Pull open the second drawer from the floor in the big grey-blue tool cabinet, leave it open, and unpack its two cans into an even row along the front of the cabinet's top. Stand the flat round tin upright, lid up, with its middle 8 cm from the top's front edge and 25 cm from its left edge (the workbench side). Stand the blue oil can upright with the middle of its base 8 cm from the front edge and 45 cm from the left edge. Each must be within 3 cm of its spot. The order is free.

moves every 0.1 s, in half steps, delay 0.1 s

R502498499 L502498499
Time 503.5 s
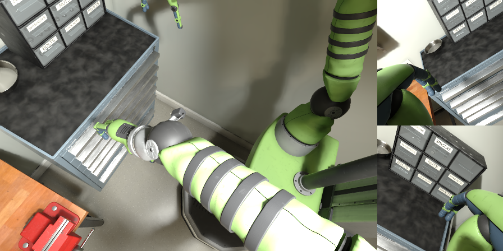C564 R502637416500600500412500548118t515472641i523610644m506610644e617560390 L485643298500600500588500452118t515527641i523390644m506390644e568550220

R502502499 L502504499
R502516499e498518501 L502516499e498518501
R502534499e498536501 L502534499e498536501
R502552499e498552501 L502550499e498550501
R502556499e498554501 L502558499e497552503
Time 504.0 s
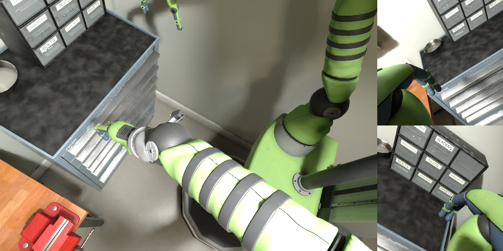C564 R502640416500600500412500548118t515472641i523610644m506610644e617562390 L485646298500600500588500452118t515527641i523390644m506390644e567552221

R504558499e498552501 L504558499e497552503
R504552499e498552501 L504552499e498550501
R504548499e498550501 L502548499e498550501
R502542499e500550500 L502544499e500550500
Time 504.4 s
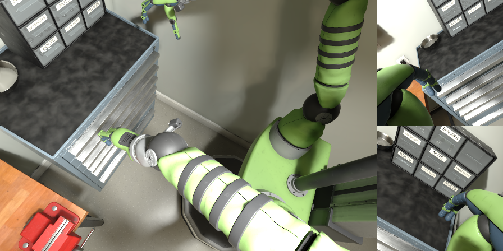C564 R502651416500600500412500548118t515472641i523610644m506610644e617572390 L485657298500600500588500452118t515527641i523390644m506390644e567562221

R502534499e500548500 L502534499e504548499
hold
hold
hold
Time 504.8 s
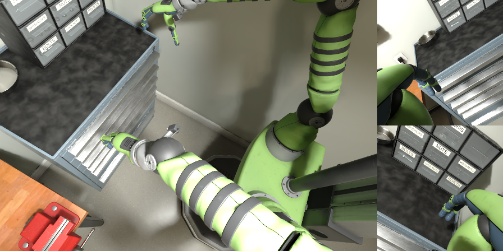C564 R502658416500600500412500548118t515472641i523610644m506610644e617580390 L485663298500600500588500452118t515527641i523390644m506390644e568570221

hold
hold
hold
Lt501500500i500499500
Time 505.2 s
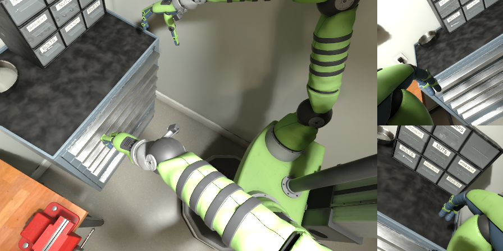C564 R502657416500600500412500548118t515472641i523610644m506610644e617580390 L485663298500600500588500452118t515527641i523390644m506390644e568570221

Lt518487504i501489497m500495500
Lt557452499i502475490m500477499
Lt571413478i502464481m499463494
Lt543390452i503464476m498449477
Lt493403448i502478482m498468483
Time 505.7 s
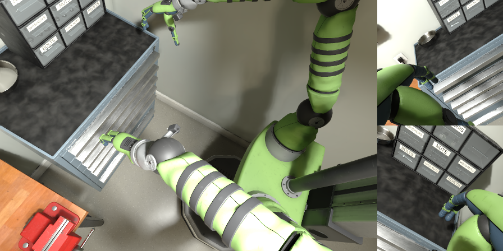C564 R502657416500600500412500548118t515472641i523610644m506610644e617580390 L485663298500600500588500452101t576479638i525363633m506364642e568570221

Lt474442468i501490490m499483487
Lt481479489i500496495
Lt493495498i499510508m500504503
Lt501502502i497541519m500530516
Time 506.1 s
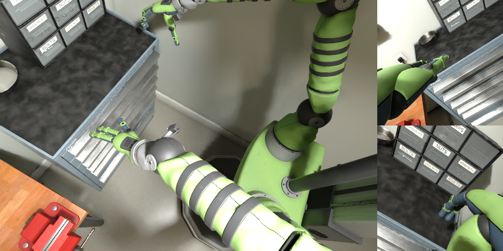C564 R502657416500600500412500548118t515472641i523610644m506610644e617580390 L485663298500600500588500452033t572383587i527340614m504330623e568570221

Lt504505503i496563511m500561516
Lt505506503i497560496m500567504
Lt501503502i499533491m500546492
Lm501521492
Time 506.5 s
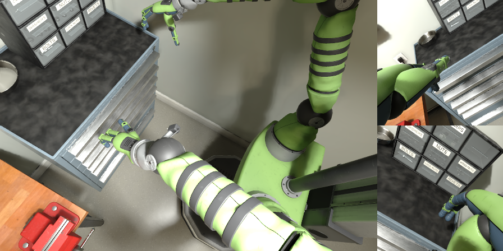C564 R502657416500600500412500548118t515472641i523610644m506610644e617580390 L485663298500600500588500452000t573387590i523406628m504393640e568570221

Li500505497m500509495
Li500503498m500504497
L502502499502498499500
L501514502507494496500m500501499
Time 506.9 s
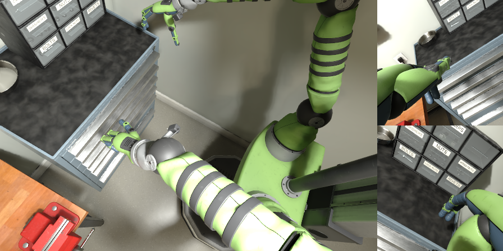C564 R502657416500600500412500548118t515472641i523610644m506610644e617580390 L485663298500600500588500452000t573388591i523420622m505416630e568570221

L497530505514488491500
L494550508520482485500
L493562511526478481500
L495570512527476479500
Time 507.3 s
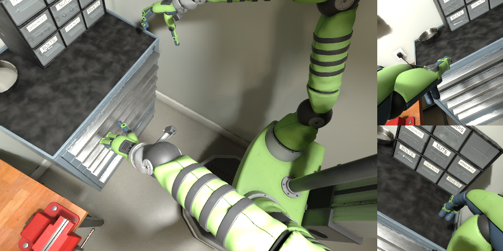C564 R502657416500600500412500548118t515472641i523610644m506610644e617580390 L485668299505600507591499458000t573388591i523420622m505416629e565570222

L495570510529474480500
L495570512529474480500
L493572511531472480500
L495572512531472478500
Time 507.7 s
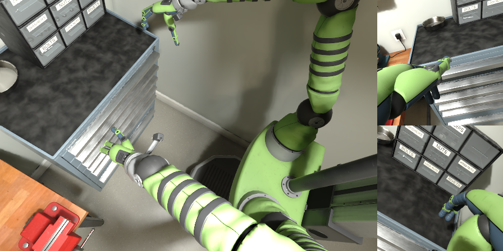C564 R502657416500600500412500548118t515472641i523610644m506610644e617580390 L484680302515595526596493472000t573388591i523420622m505416629e558572225

L495572510529474478500
L495572512529474480500
L495574512529474480500
L496574514529474480500
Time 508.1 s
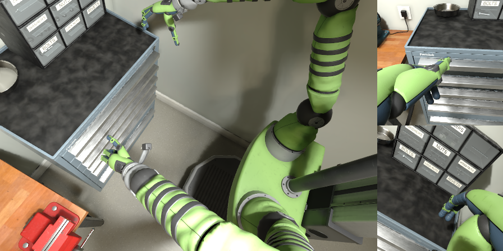C564 R502657416500600500412500548118t515472641i523610644m506610644e617580390 L483693306521586546598484486000t573388591i523420622m505416629e547577227

L493574513529474478500
L494574514529474478500
L494574514529472478500
L494574514529472478500e424572492
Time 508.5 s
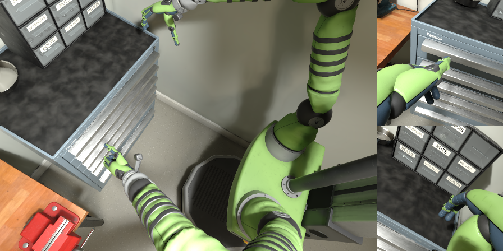C564 R502657416500600500412500548118t515472641i523610644m506610644e617580390 L481707309523573564596472498000t573388591i523420622m505416629e533587225

L494574514529472478500e426578492
L494576514529472478500
L493576517529472480500
L493576517529472480500
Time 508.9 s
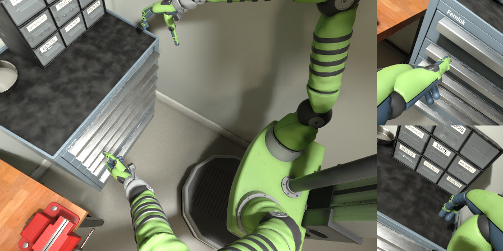C564 R502657416500600500412500548118t515472641i523610644m506610644e617580390 L480719313519557580591459508000t573388591i523420622m505416629e520600223

L493576519529472478500
L493576519528472476500
L491574519527472479500
L491574519527472479500
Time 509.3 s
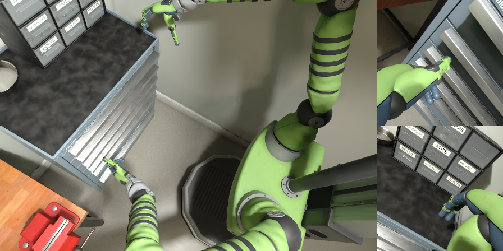C564 R502657416500600500412500548118t515472641i523610644m506610644e617580390 L478733317511539591582445514000t573388591i523420622m505416629e508619219

L490574520527472479500
L490576522528472476500
L490576522526472477500e476624491
L488576523526472477500e483624493
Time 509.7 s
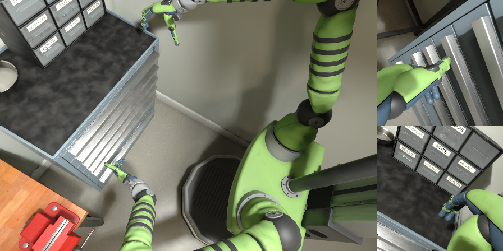C564 R502657416500600500412500548118t515472641i523610644m506610644e617580390 L475745321499522597571431517000t573388591i523420622m505416629e501641216

L488574523527472479500e490624495
L489574524527472479500e499632490
L489574524526472477500e506628492
L489574524526472477500e512628498
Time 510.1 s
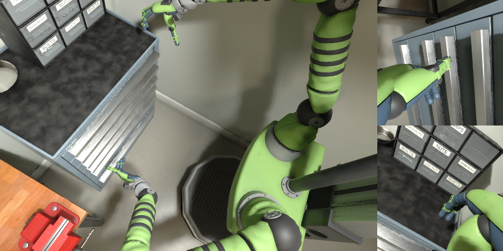C564 R502657416500600500412500548118t515472641i523610644m506610644e617580390 L472759326484506598558420515000t573388591i523420622m505416629e499664214

L489572526526472477500
L489574526526472477500
L489572526526472477500
L489574524526472477500
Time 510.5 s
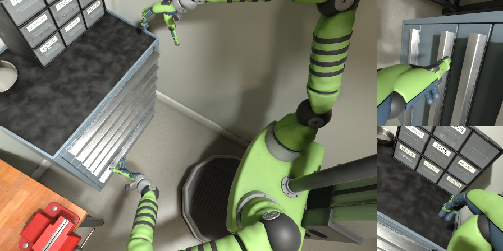C564 R502657416500600500412500548118t515472641i523610644m506610644e618580389 L468771330467494594543410509000t573388591i523420622m505416629e502687214

L489572526526472477500
L488572527526472477500
L488570529526472477500
L489570526524472478500
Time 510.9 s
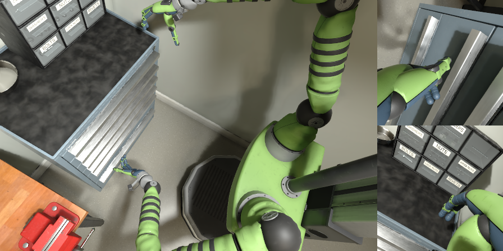C564 R502657416500600500412500548118t515472641i523610644m506610644e618580389 L465784335450484585529404499000t573388591i523420622m505416629e510709216

L491564526523474480500e545582544
L492552521520480483500e529552545
L495538516515486487500e511526543
L496520508508492491500e500508527
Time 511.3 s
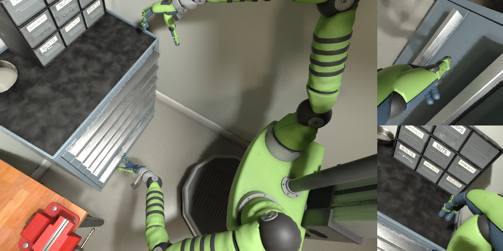C564 R502657416500600500412500548118t515472641i523610644m506610644e617580390 L462796338435480573517402488000t573388591i523420622m505416629e518725223

hold
hold
hold
hold
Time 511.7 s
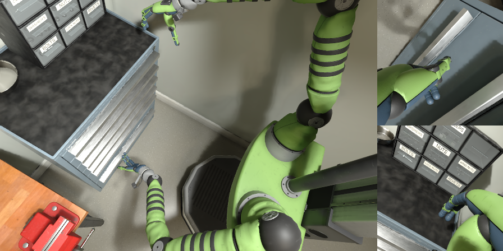C564 R502657416500600500412500548118t515472641i523610644m506610644e617580390 L461799339431480570514402485000t573388591i523420622m505416629e518726226

hold
hold
L503496501
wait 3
L480498510e487488525
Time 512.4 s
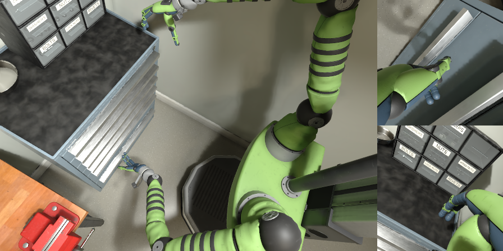C564 R502657416500600500412500548118t515472641i523610644m506610644e617580390 L461799339431480570514402485000t573388591i523420622m505416629e518725227

L459498523e475478548
L441494533e474478558
L443492533e483486552
L457480524
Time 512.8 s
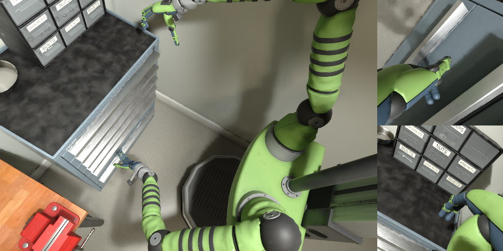C564 R502657416500600500412500548118t515472641i523610644m506610644e617580390 L454799344432479570514402485000t573388591i523420622m505416629e515723233

L475470514
L493462504
L504462499
L513472494
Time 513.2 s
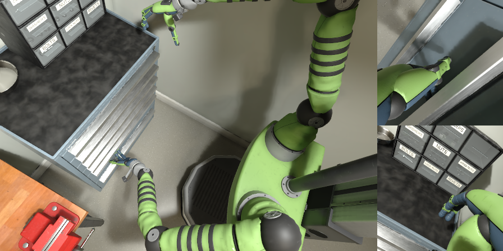C564 R502657416500600500412500548118t515472641i523610644m506610644e617580389 L449794346431480570514402485000t573388591i523420622m505416629e512719236

L520484490
L525492486
L533496483
L543498478i499506498
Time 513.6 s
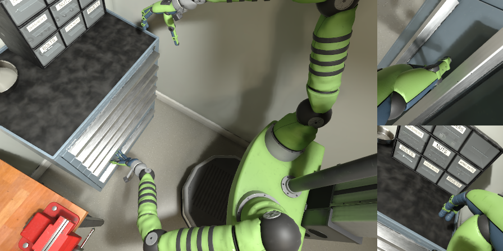C564 R502657416500600500412500548118t515472641i523610644m506610644e618580390 L451791345432479570515402485000t573388591i523415623m505415630e511717233

L556498472i499507497
L566498464i499507497m500503499
L575498459i499507497e505498456
L587498451m500501500e511500448
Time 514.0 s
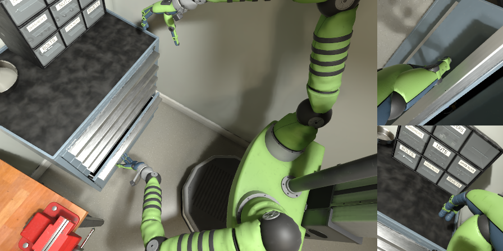C564 R502657416500600500412500548118t515472641i523610644m506610644e618580389 L461791340432479570515402485000t573388591i523419622m505417629e513718227

L598498446i499505498m500499500e516504445
L609498440e525510440
L613498439e529512438
L613498439e531514440
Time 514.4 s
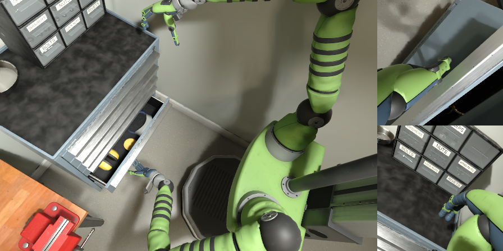C564 R502657416500600500412500548118t515472641i523610644m506610644e618580389 L477791331432479570515402485000t573388591i522420621m505417629e515719218

L611498440i500504499e534514443
L611498440e538516446
L611498440i500503500e540516448
L610498438i500502500e541518449
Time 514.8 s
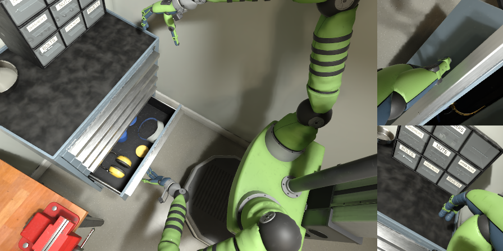C564 R502657416500600500412500548118t515472641i523610644m506610644e617580390 L496791320432479570514402485000t573388591i522422621m505416629e521721207

L611498440e543518451
L609498440e544518455
L604498444i500502499e544516459
L589498451i500501499e537512465
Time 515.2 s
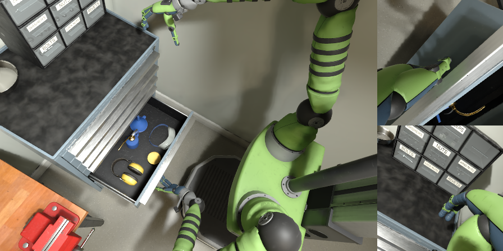C564 R502657416500600500412500548118t515472641i523610644m506610644e617580390 L515791310432479570514402485000t573388591i522421622m505416629e529724199

L573498460
L557498467
L547498475
L533498483
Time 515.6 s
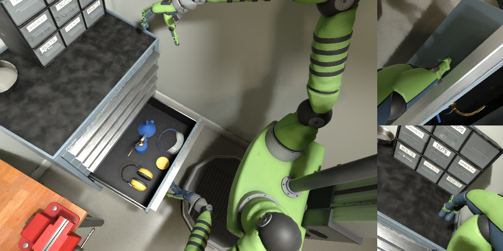C564 R502657416500600500412500548118t515472641i523610644m506610644e617580390 L528791303432479570514402485000t573388591i522421622m505416629e535726193

Li499500499
hold
hold
R509520489495500504500t500503501i500497500m500497500 L502500499
R518546478492498507500t500508502i500492500m500492500
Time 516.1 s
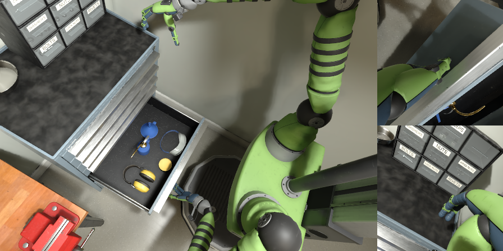C564 R502657416500600500412500548118t515472641i523610644m506610644e617580390 L531791302432479570514402485000t573388591i522421621m505416629e537727192

R531578465485498511500t500511502i500488500m500488500
R535596458481498512500t500510503i500488500m500488500 Li501500500
R537610453480498515500t500511500i500488500m500488500
R535614451480498515500t500509500i500488500m500488500
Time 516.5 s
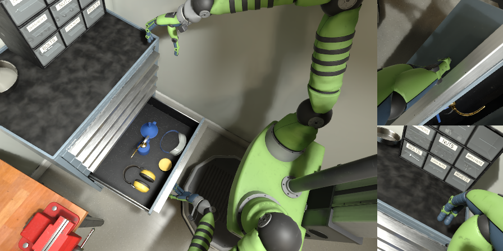C564 R505669410495600492412499547099t515484644i523597644m506598644e620579390 L531791302432479570514402485000t573388591i522421621m505416629e537727192

R533616452481498514500t500506499i500488500m500488500 Li500499501
R527618454481496512500t500506501i500495500m500495500
R523620453483496512500t500508498i500496500m500495500
R520620456483496512500t500508499
